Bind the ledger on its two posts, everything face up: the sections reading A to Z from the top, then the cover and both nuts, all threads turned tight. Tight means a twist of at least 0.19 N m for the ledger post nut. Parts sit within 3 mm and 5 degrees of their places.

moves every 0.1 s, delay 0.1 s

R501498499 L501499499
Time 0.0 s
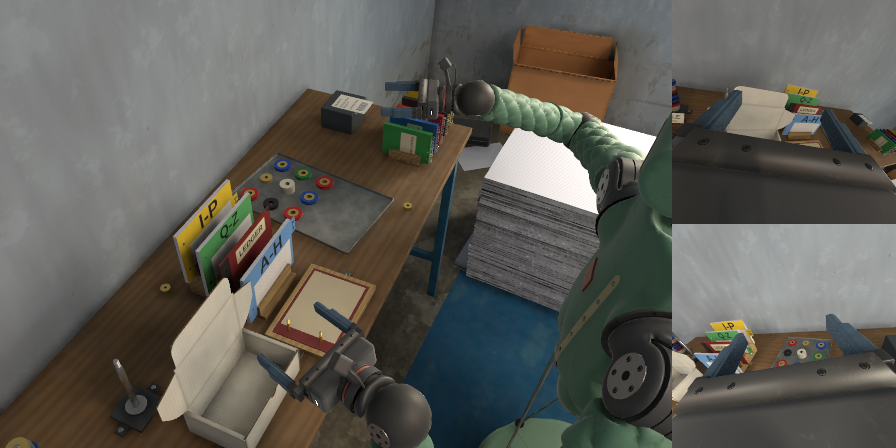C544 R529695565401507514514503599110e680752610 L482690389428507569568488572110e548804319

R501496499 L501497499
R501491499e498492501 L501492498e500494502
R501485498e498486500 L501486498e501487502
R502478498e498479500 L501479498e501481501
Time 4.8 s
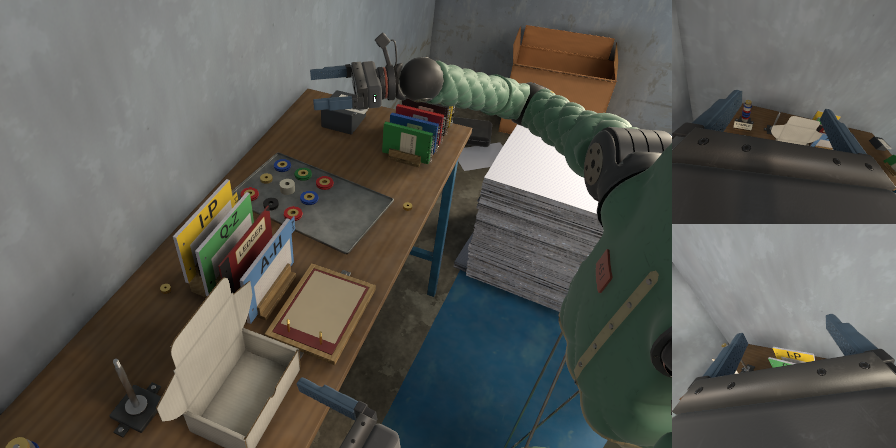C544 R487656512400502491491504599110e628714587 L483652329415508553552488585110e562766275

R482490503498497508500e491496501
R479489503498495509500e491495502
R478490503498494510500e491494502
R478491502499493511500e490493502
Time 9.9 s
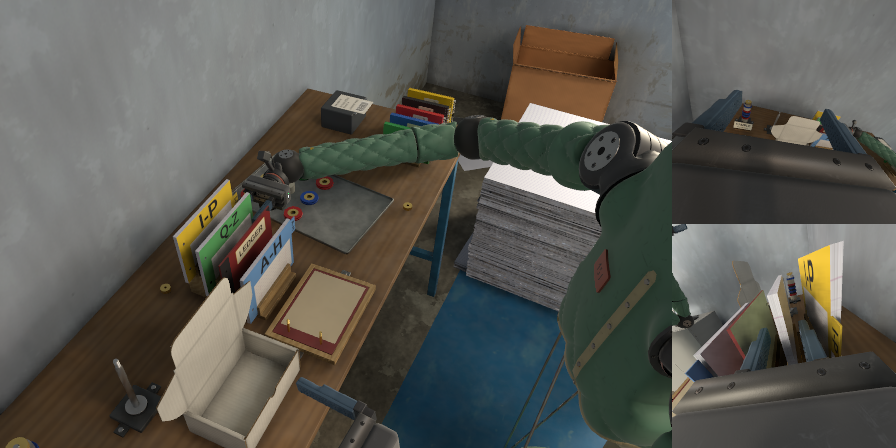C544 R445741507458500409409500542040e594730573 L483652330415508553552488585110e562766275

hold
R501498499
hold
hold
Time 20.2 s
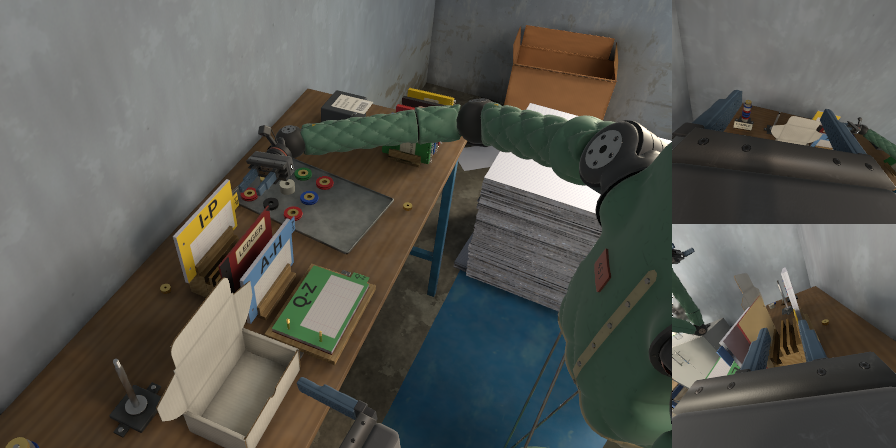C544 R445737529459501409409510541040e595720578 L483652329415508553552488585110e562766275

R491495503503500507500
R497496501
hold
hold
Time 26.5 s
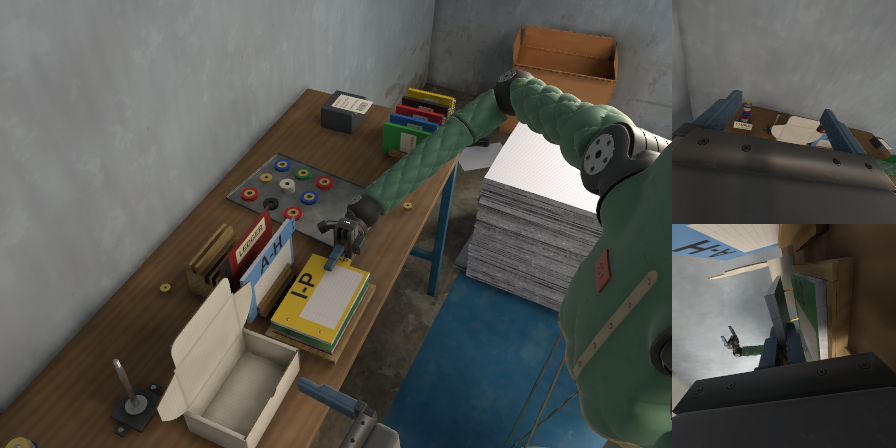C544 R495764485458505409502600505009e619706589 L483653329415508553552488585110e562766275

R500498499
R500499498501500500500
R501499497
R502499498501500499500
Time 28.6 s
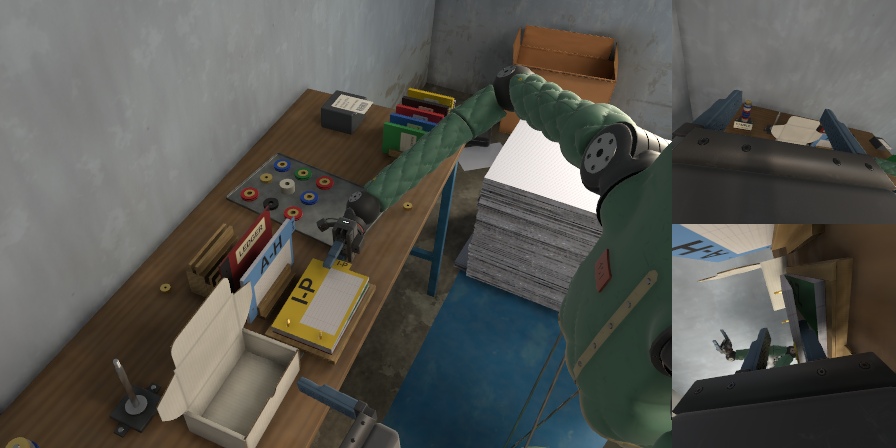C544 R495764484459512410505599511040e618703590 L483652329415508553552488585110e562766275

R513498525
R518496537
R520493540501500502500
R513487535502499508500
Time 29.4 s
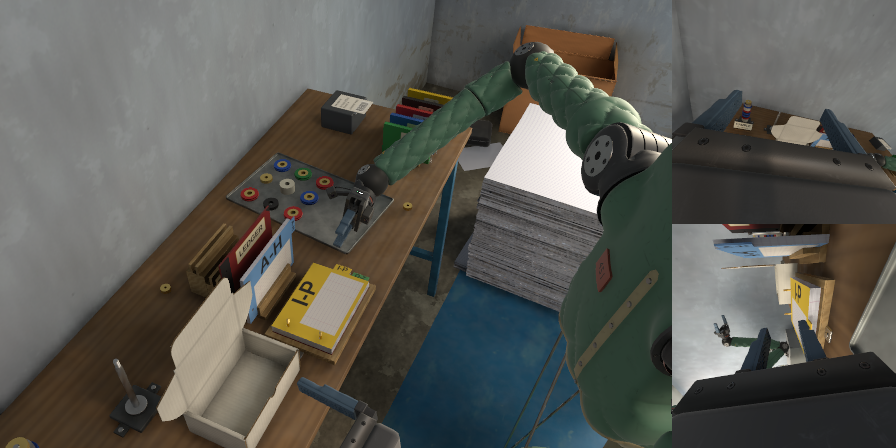C544 R500757507459509409485597517040e627690594 L483653329415508553552488585110e562767275

R491486507506499518500
R491489506506499518500
R490491504507499518500
R489494503507499518500e490512497
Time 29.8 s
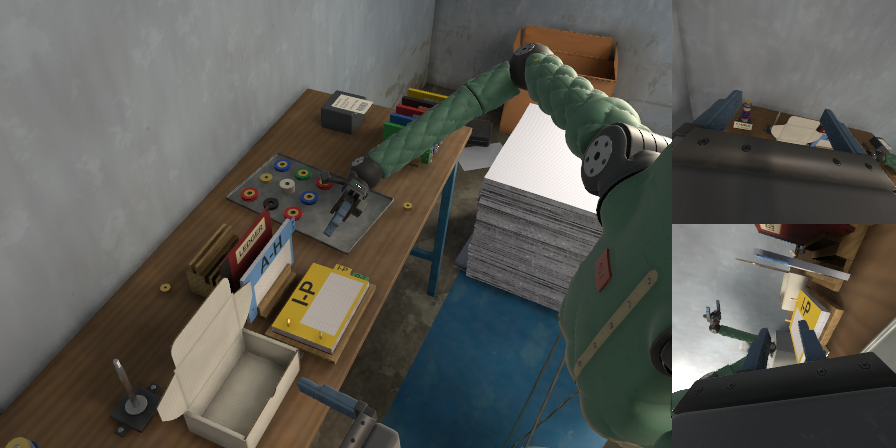C544 R496752510458506409459588525040e627690594 L483652329415507553552488585110e562767275

R489497502507499517500
R489497502507499518500
R490498501507499518500
R490499501507500517500
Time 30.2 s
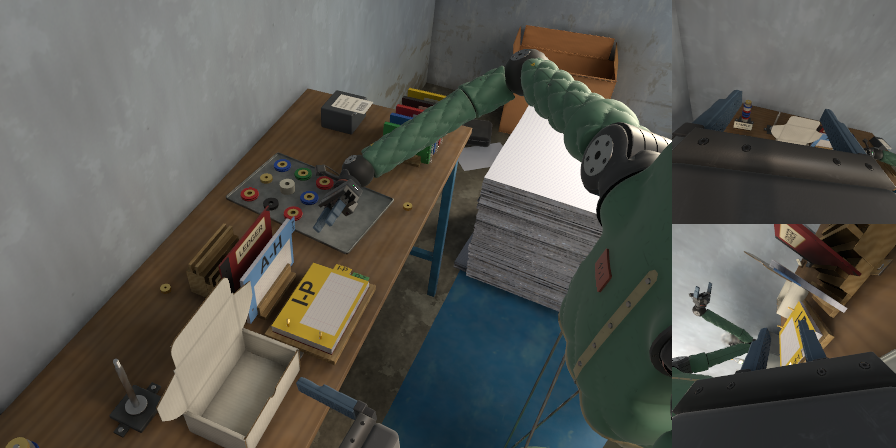C544 R491752511458505409438571532040e624694593 L483653329415508553552488585110e562767275

R489499501507500517500
R489499501507499518500
R489499501507499518500
R489499502507500518500
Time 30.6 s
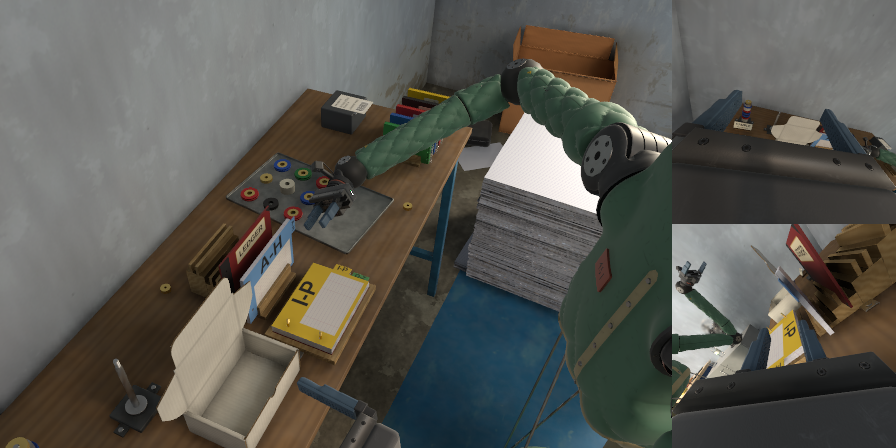C544 R486752512458503409422550538040e622700591 L483652329415507553552488585110e562766275

R489498502507500518500
R489499501507499518500
R490499501507499517500
R489499501508500518500
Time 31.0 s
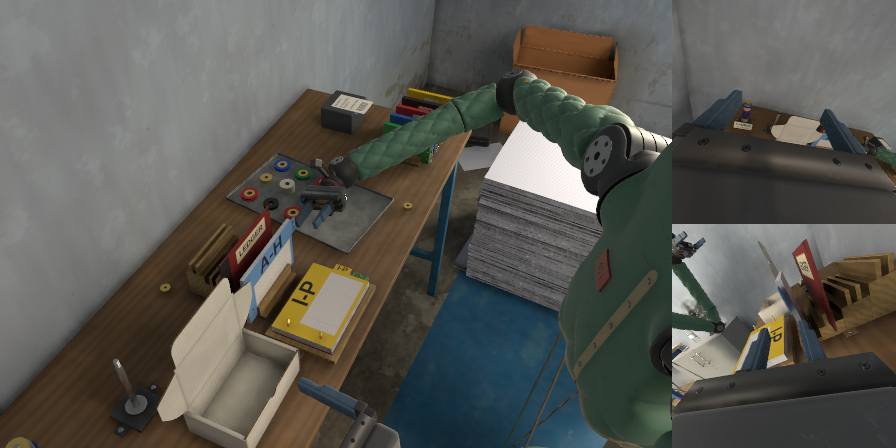C544 R480752513459501409411521541040e619708589 L483652329415508553552488585110e562767275

R490498502507500517500
R493498500505499513500
R497499500503500507500
R499498499
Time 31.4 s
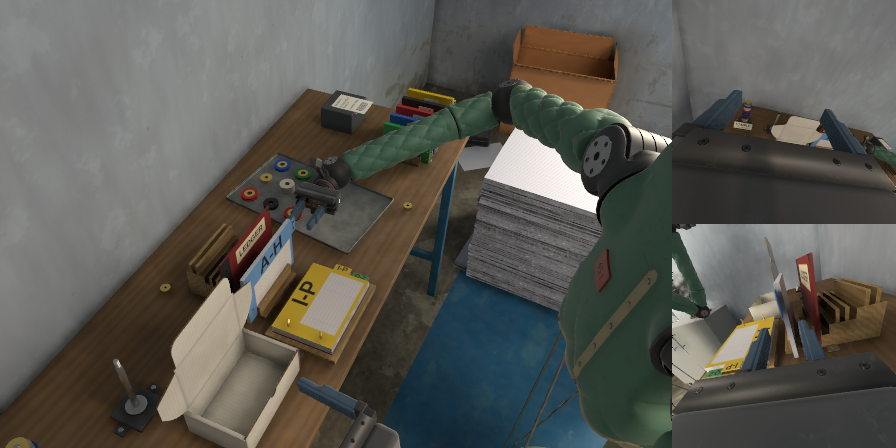C544 R477752514459500409409501541040e618712587 L483653329415508553552488585110e562766275

hold
hold
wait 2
R492498481e486511494
R484499463e477520489
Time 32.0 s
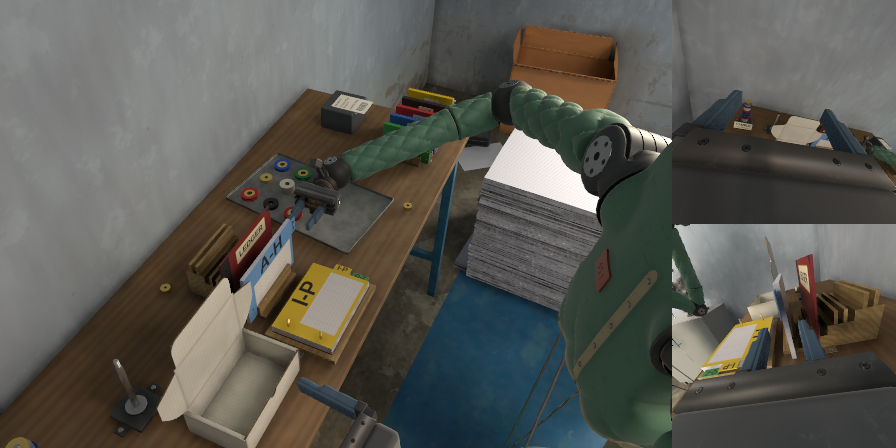C544 R476752514458500409409500542040e618712587 L483652329415508553552488585110e562766275

R481498456500500501500e474524486
R484498463e477521487
R491498478
hold
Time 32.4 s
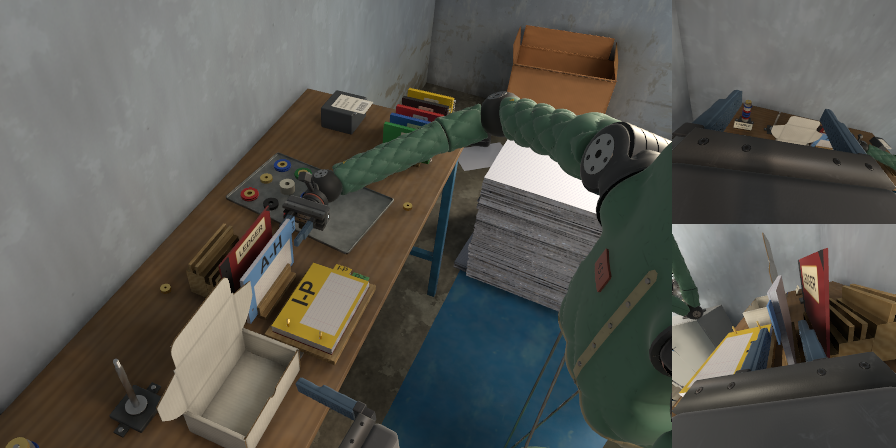C544 R469752497459500409409500541040e609720582 L483653329415508553552488585110e562766275

hold
R502498500500500500460
hold
hold
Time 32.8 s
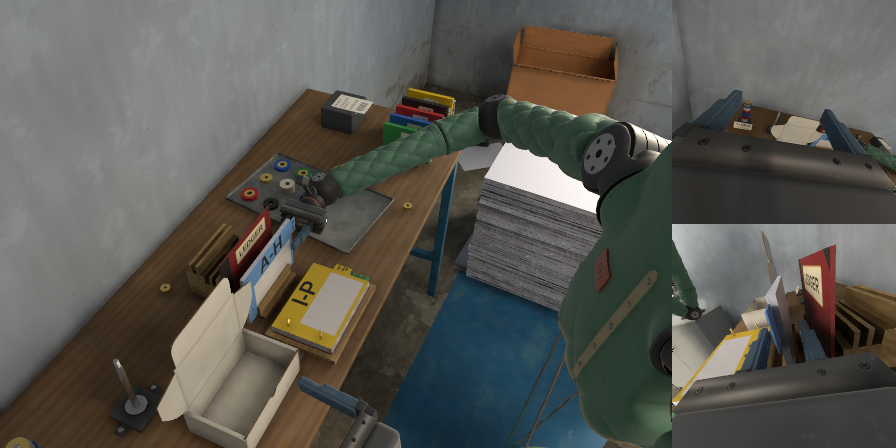C544 R469752497459500409409500541040e609720582 L483652330415507553552488585110e562766275

hold
hold
hold
R502495499
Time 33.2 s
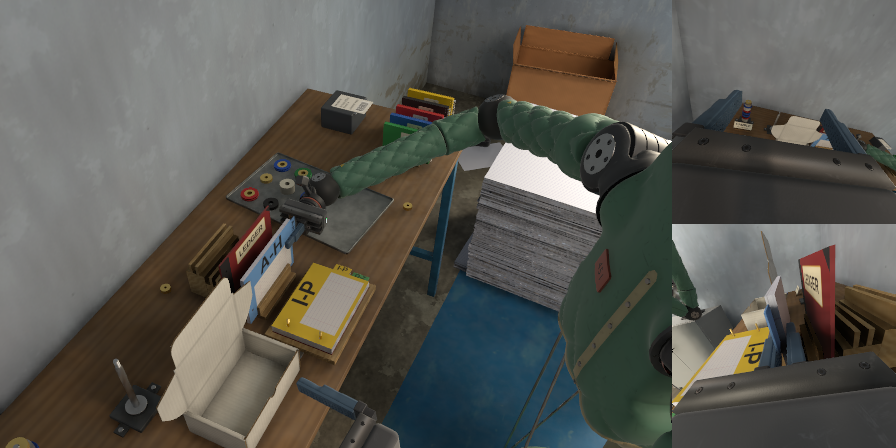C544 R468752497458500409409500542009e609720582 L483653329415508553552488585110e562766275

R503476502
R505457505500499499500
R508455507497499494500
R511468505494500488500
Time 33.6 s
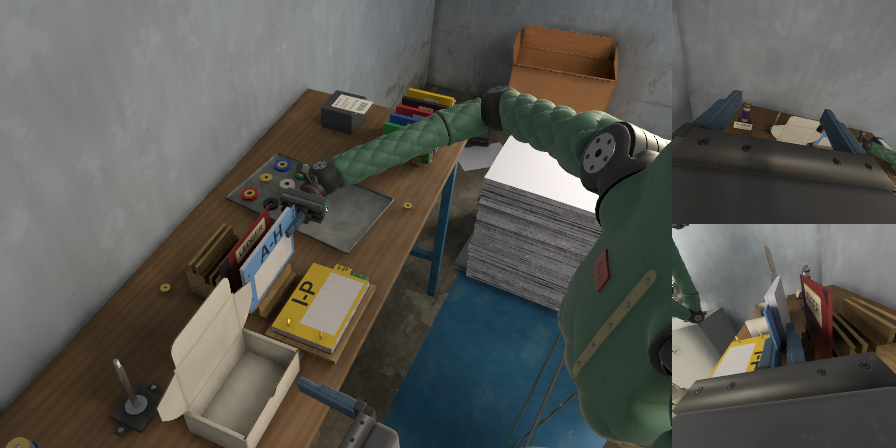C544 R470742498459501409409501541009e610715585 L483652330415508553552488585110e562766275

R512482504492500484500
R513489504492500483500
R513494502492501483500
R513497500492501483500
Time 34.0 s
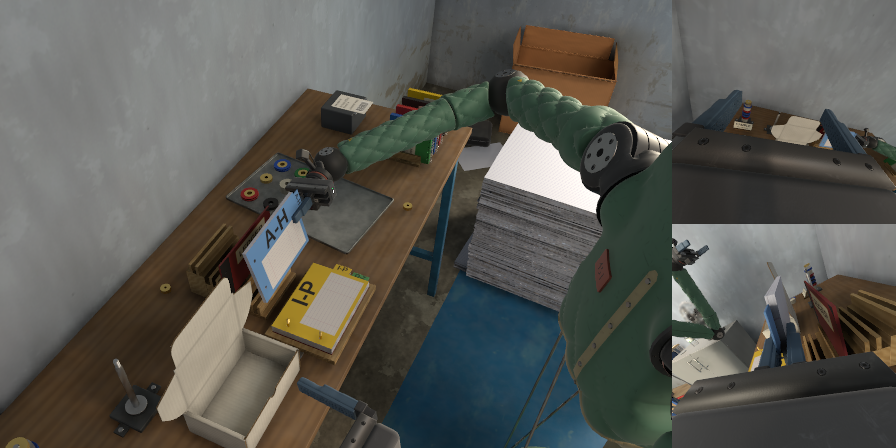C544 R475735500458502409413530540009e615704589 L483653329415508553552488585110e562766275

R513501498492500483500
R513504496491500483500e500493502
R512507495492501483500e499495501
R512509494492501483500
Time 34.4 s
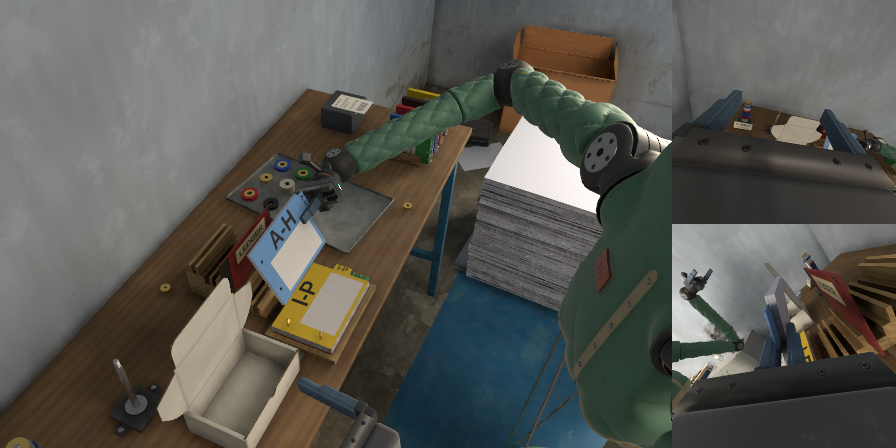C544 R479737500458502409423552536009e617700590 L483652329415507553552488585110e562766275

R513510493492500483500
R513509493492500483500
R513509493492500483500
R512509493492501483500
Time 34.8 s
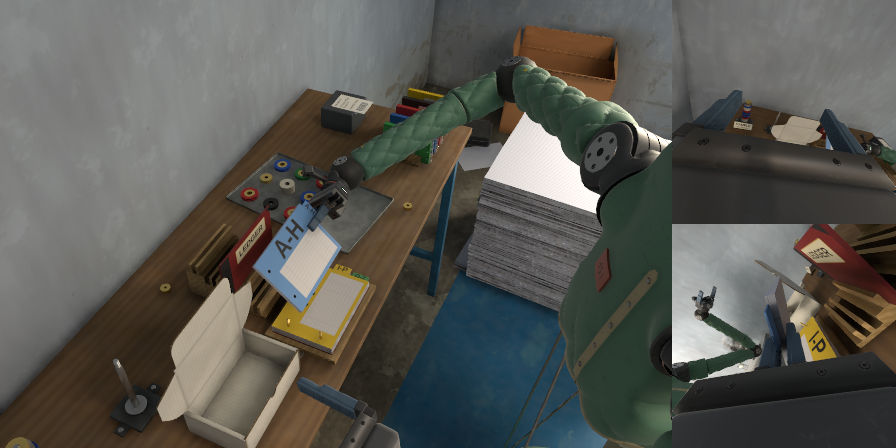C544 R484742497458502409440574530009e618698591 L483652329415508553552488585110e562766275

R512510493492501483500
R513509493492500482500
R514510492492500482500
R513510492492501483500
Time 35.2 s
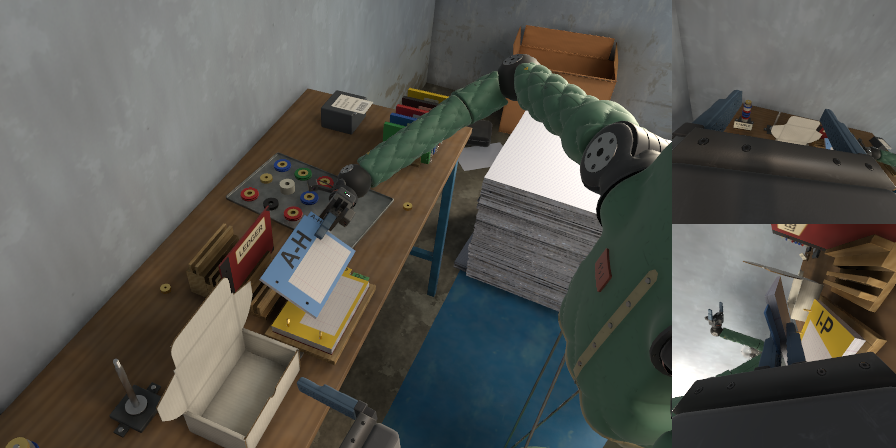C544 R489747495459504409462590521009e620697592 L483652329415507553552488585110e562766275

R511511490492501483500
R510513487492500483500
R508515482492500483500
R507517480492501484500
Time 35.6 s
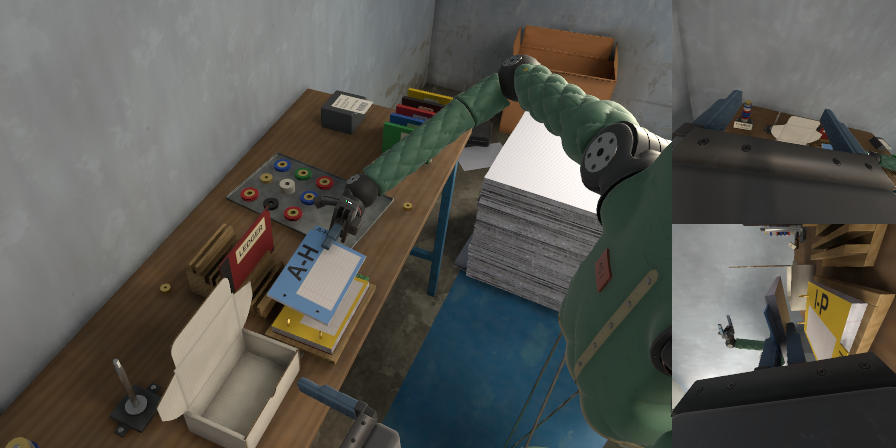C544 R493752491459504409486598511009e620697592 L483652329415507553552488585110e562766275

R505512483494501488500
R503507489497500493500
R501502495498500497500
R501499498
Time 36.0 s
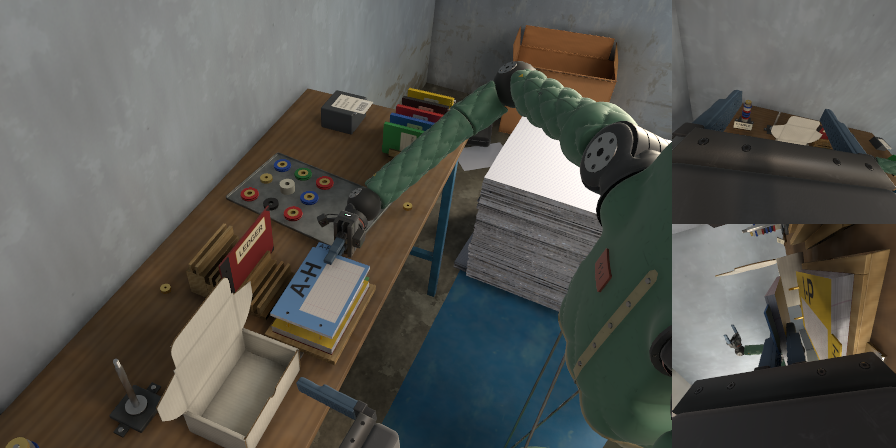C544 R495758485459505409501600505009e618701590 L483652329415508553552488585110e562766275

hold
hold
hold
R500501499500500500500
R500504500
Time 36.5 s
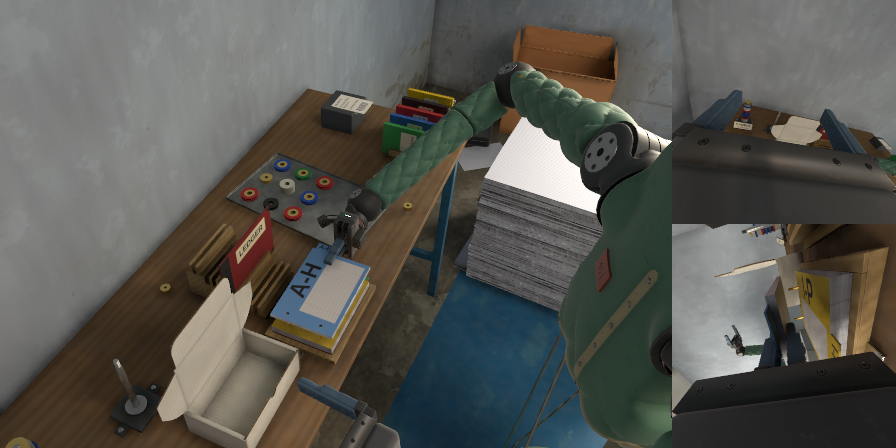C544 R495758485458504409502600504009e618701590 L483652329415507553552488585110e562766275

R501505500
R501506499
R501507499
R501507499500500500500
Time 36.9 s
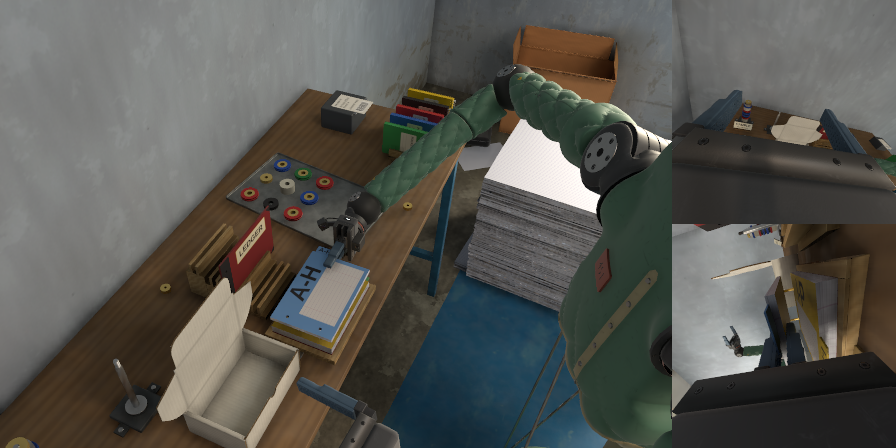C544 R494761485458505409502600504009e618703590 L483652329415508553552488585110e562766275

R502504499501500500500
R501501500501500500500
R500499500501500500500
R499499499
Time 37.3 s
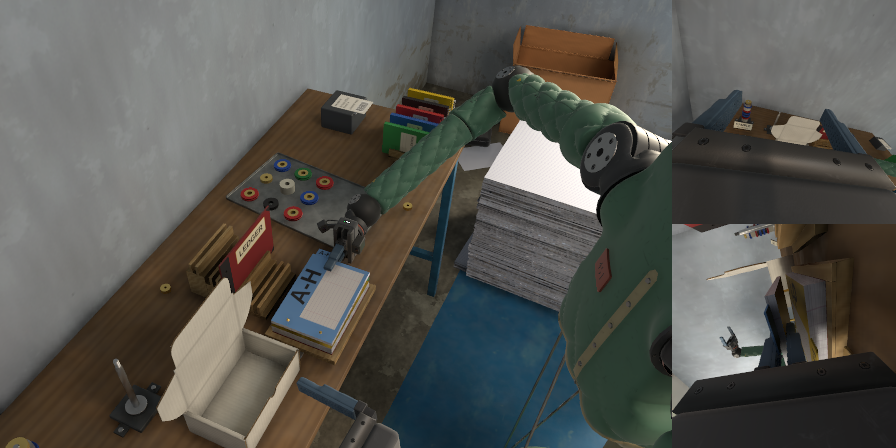C544 R495763485459506409502600506009e617704589 L483652329415507553552488585110e562766275

R500499498501501499500
R501499497
R502497498501500500500
R503498499
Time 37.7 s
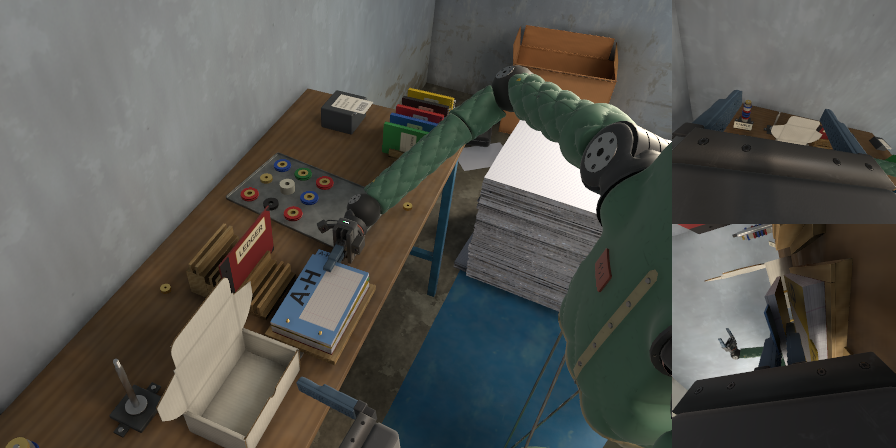C544 R494764485458508409503600507009e617703590 L483652330415508553552488585110e562766275

R502498499500500500500
R501498499
R500497500
hold
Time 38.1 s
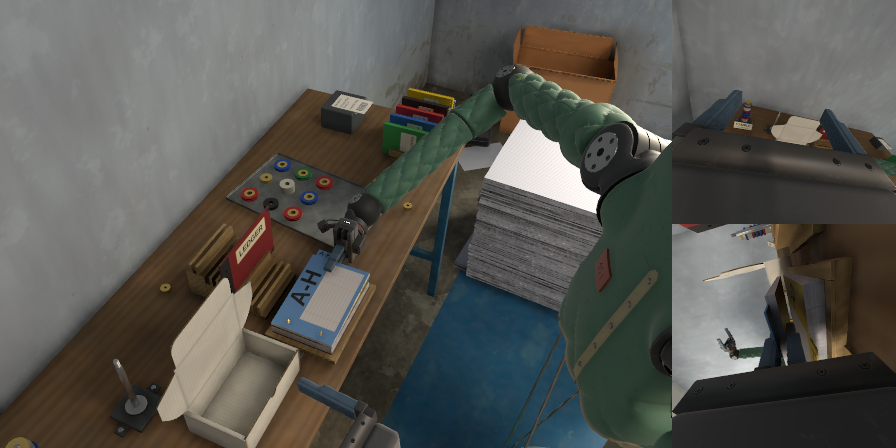C544 R495764485458509410504600508009e617703590 L483653329415508553552488585110e562766275

hold
hold
R501498498501500500500
R501499498503500499513
hold
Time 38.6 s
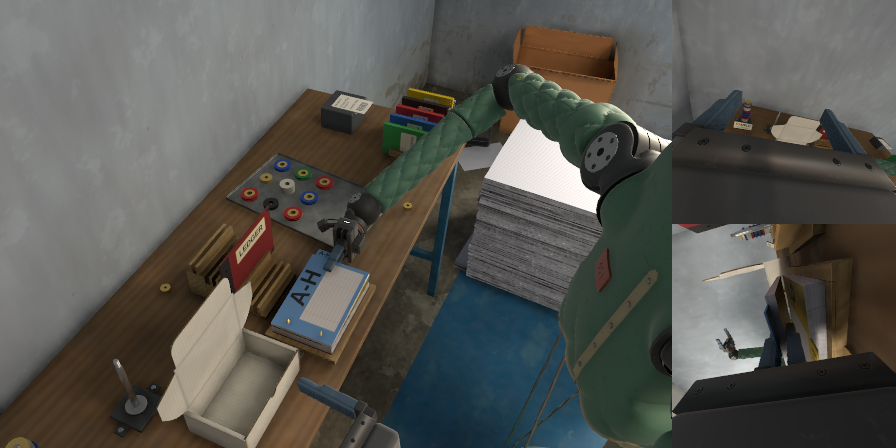C544 R494764484458510410504599509009e617703590 L483652329415508553552488585110e562766275

hold
hold
R502498502
R507498512
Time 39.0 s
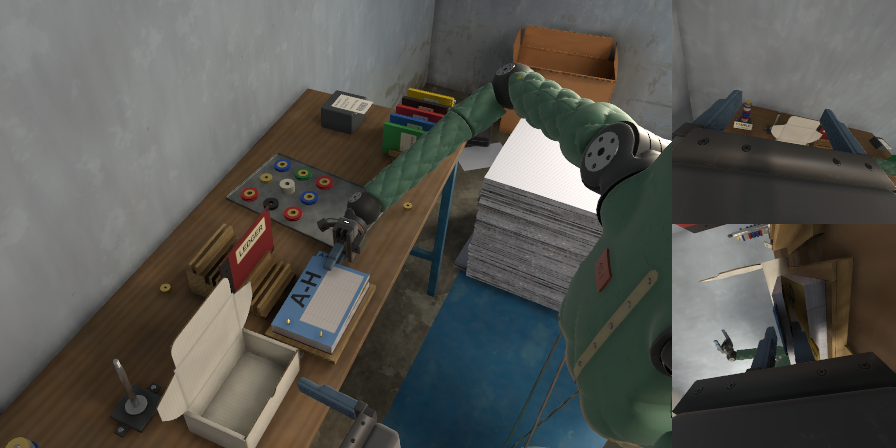C544 R495764485458511410505599510022e617702590 L483653329415508553552488585110e562766275

R513497525
R518492535
R518486538500500501505
R511482535502499507500
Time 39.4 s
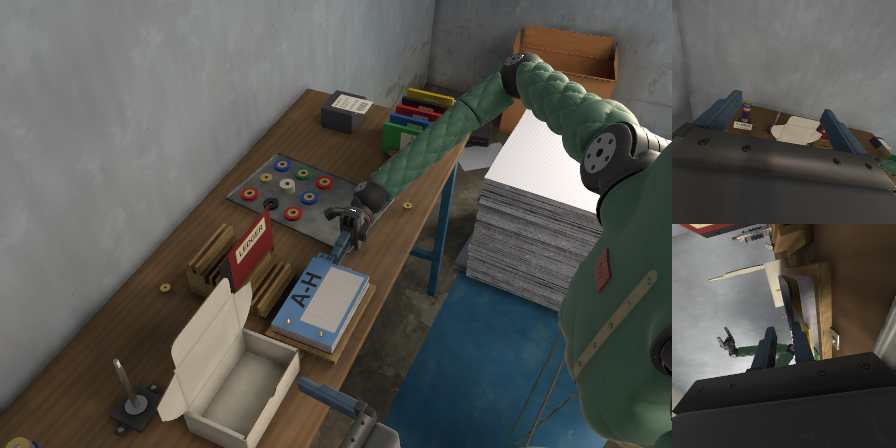C544 R500762496458511410504599510022e622696592 L483652330415507553552488585110e562766275

R500481529505498513511
R491483521506498516500
R487486514506498517504e493503499
R485488509506498519500
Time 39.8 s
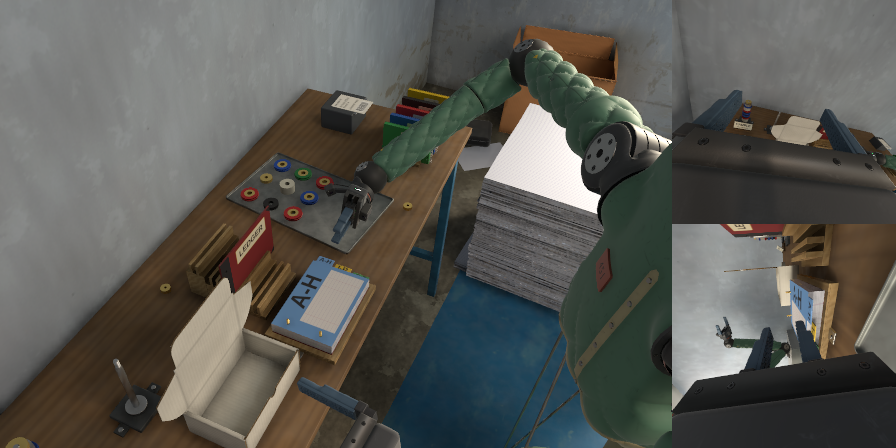C544 R498755508459509409483597518037e625688594 L483653329415508553552488585110e562767275

R485489509507499519503
R486491507507499518500
R485491507507499518500
R485493505507499517500
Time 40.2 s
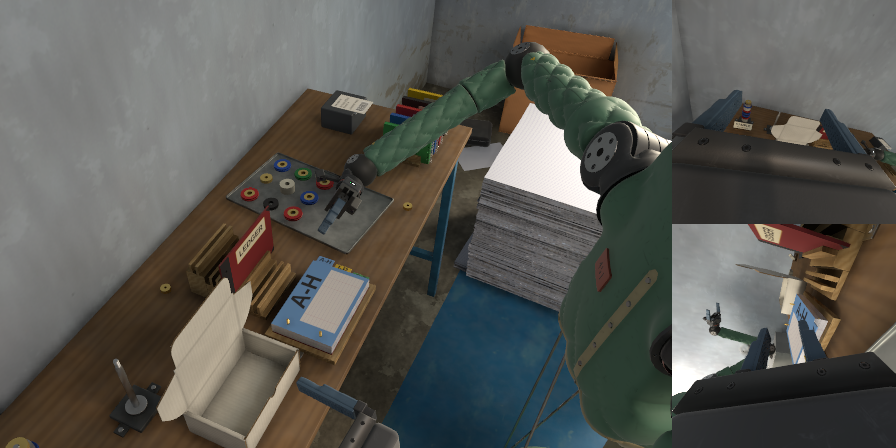C544 R492752511458507409460588525040e624689593 L483652329415507553552488585110e562766275

R483494505507499518500
R484495504507499518500
R484496503507499518500
R484495504507500518500
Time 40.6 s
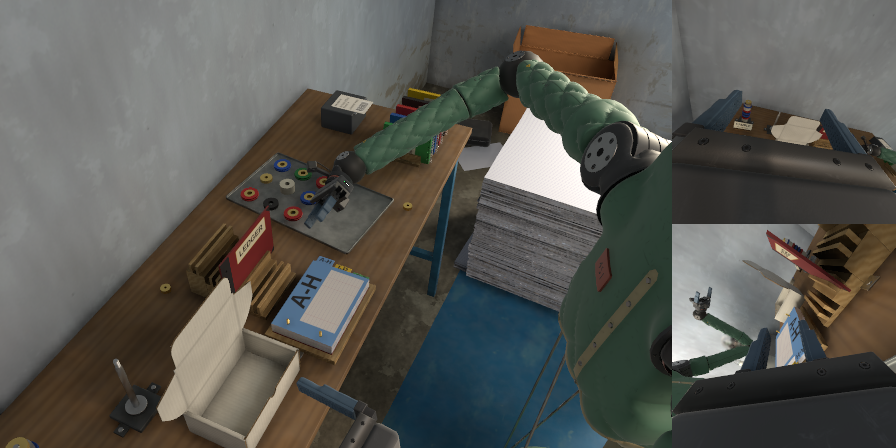C544 R485750514458505409439572532040e621695592 L483653329415508553552488585110e562766275

R484495503507500518500
R485496503507500518500
R485496503507499518500
R484496504508499518500e485515494
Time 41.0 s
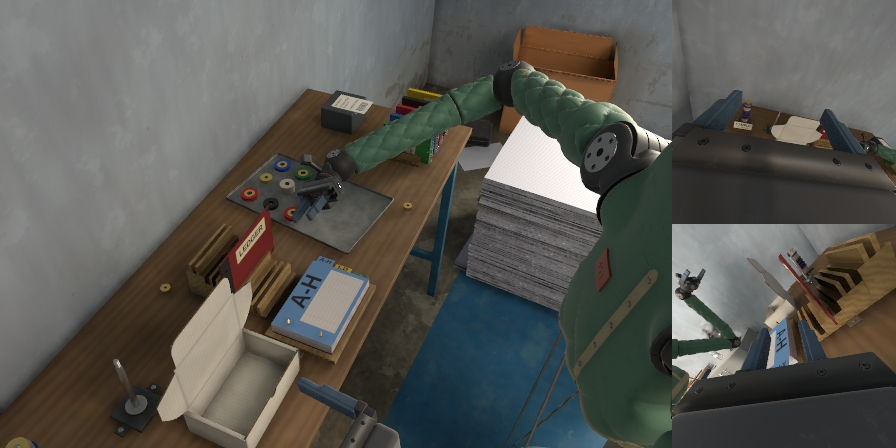C544 R478749515457503410422550538040e618701590 L483652329415508553552488585110e562766275

R484495504508500518500
R484495503507500518500
R485496503507499517500
R484495504507499518500
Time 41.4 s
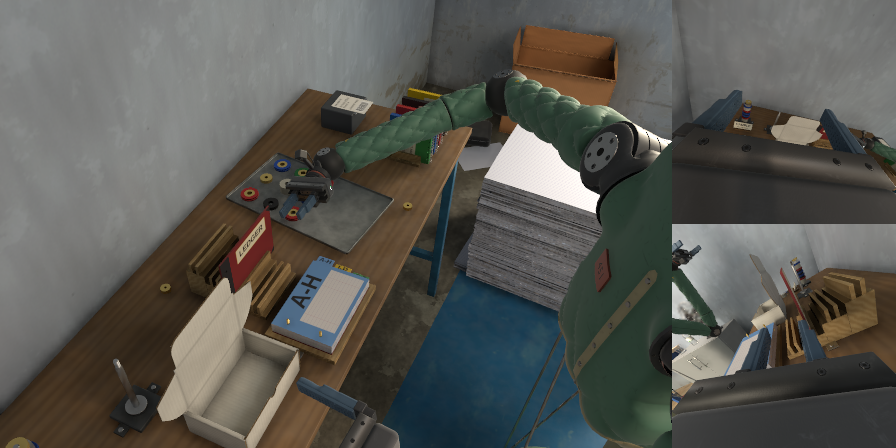C544 R471748517458501409412524541040e613706588 L483653329415508553552488585110e562766275

R485495504507500517500
R490496502505500512500
R495497501503500507500
hold
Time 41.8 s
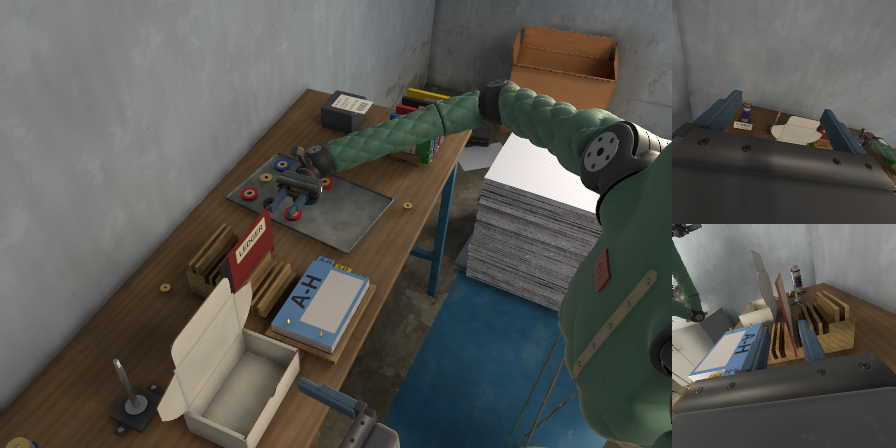C544 R465747519458500409409502542040e609711586 L483653329415508553552488585110e562766275

hold
hold
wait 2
R492498480
R483498463500500501500
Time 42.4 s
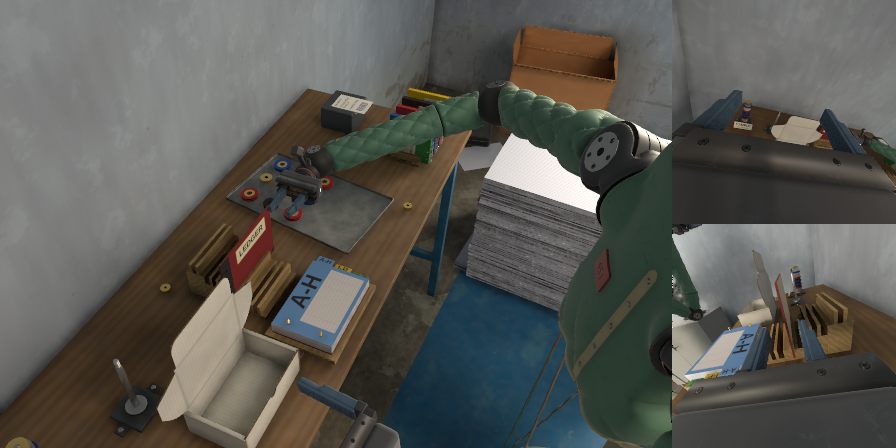C544 R464747519458500409409500542040e609712586 L483652329415508553552488585110e562766275

R481498456
R484499463e476515488
R491498479
hold
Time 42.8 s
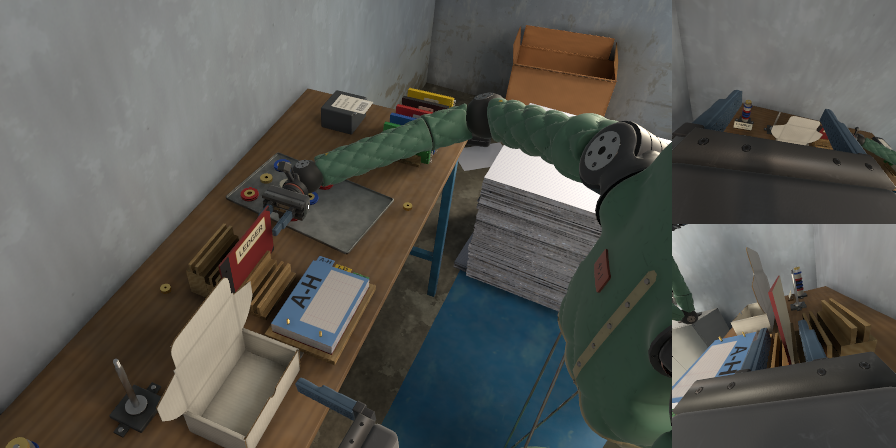C544 R456747502458500409409500542040e600719581 L483653329415508553552488585110e562766275

hold
R502498500501500500460
hold
R501499499500500500500
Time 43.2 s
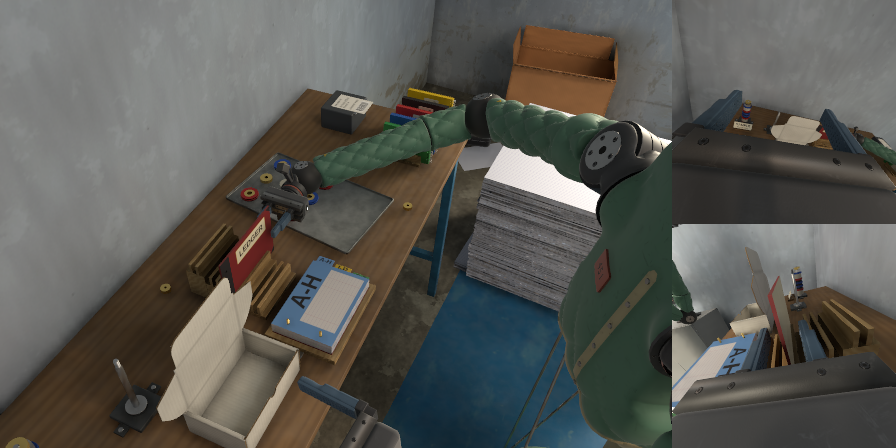C544 R457747502458500409409500542040e600718581 L483652330415507553552488585110e562766275

hold
hold
R501498499
R501494499
